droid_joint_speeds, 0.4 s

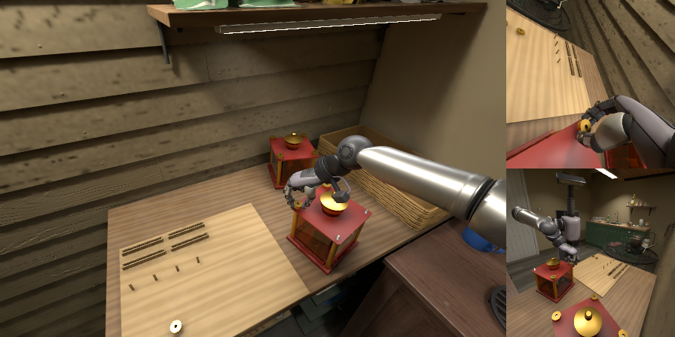R joints 120 48 57 87 -48 -52 -39, 547 -131 158, -2 -2 -100, 46 89 -3, 16, tips 13 25 104, 20 53 105, 5 54 105, -8 34 53. Torso joints 737. Base. Camera 137 -4 593, 79 -2 -61, -2 -100 0

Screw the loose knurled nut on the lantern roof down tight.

[0.87, -0.75, -1.12, 0.55, -0.95, 0.71, 2.95, 0.98, -0.001, -0.003, 0.000, 0.000, 0.000, 0.000, 0.000, 0.000, 0.000, 0.000, 0.000, -0.007, 0.000, 0.000, 0.000, 0.000]
